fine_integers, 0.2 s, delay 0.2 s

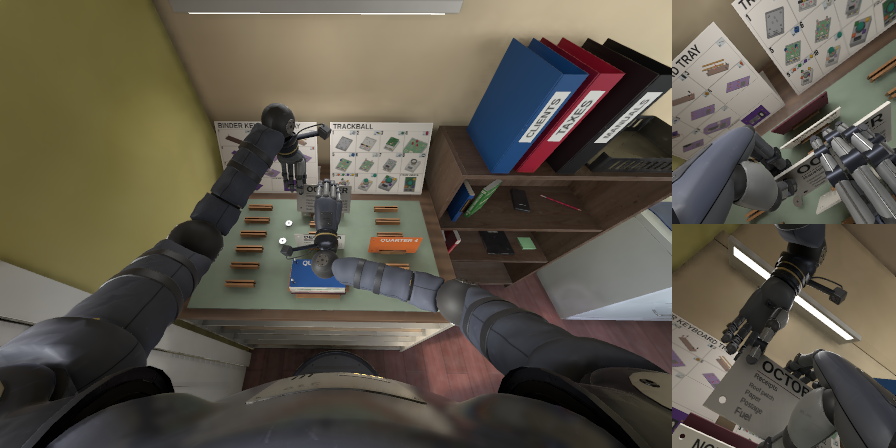R 593 43 195, 88 3 -47, 47 -6 88, 87, tips 15 -5 124, 21 97 125, 4 97 125, -12 97 121, -28 94 108. L 608 107 223, -44 -3 -90, -90 1 44, 0, tips 16 -37 124, 22 -52 126, 4 -52 125, -13 -47 122, -27 -49 110. Base. Head 0 54. Camera 123 0 716, 58 0 -81, 0 -100 0
59328,4267,19457,16010,15448,9986,8661,1504,-485,12436,2108,9681,12510,381,9672,12506,-1250,9722,12132,-2760,9367,10759,60782,10675,22255,19516,-19612,-4212,0,1573,-3748,12447,2181,-5192,12615,392,-5222,12529,-1280,-4654,12174,-2735,-4899,10958,0,0,0,13,9493

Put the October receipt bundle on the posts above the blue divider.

59323,4272,19476,16010,15443,9991,8245,1513,-224,12472,2103,9570,12530,424,9646,12512,-1278,9578,12167,-2779,9374,10727,60802,10675,22335,19514,-19612,-4210,757,1567,-3263,12473,2202,-5660,12635,365,-5661,12567,-1278,-5160,12169,-2725,-5406,10954,-1,-1,-1,16,9492
